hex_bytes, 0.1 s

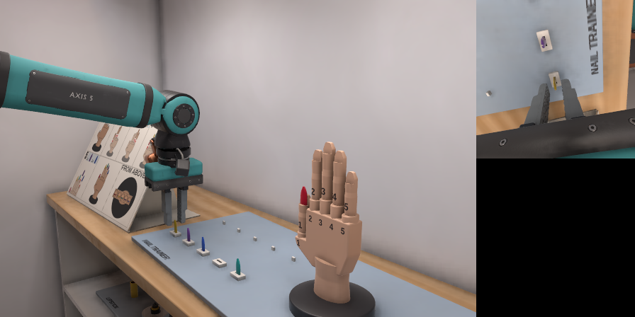R -139 312 954, -4 100 6, -85 0 -53, 20. Camera 363, 0 19 98, 100 2 0

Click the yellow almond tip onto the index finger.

800800800800800800D19
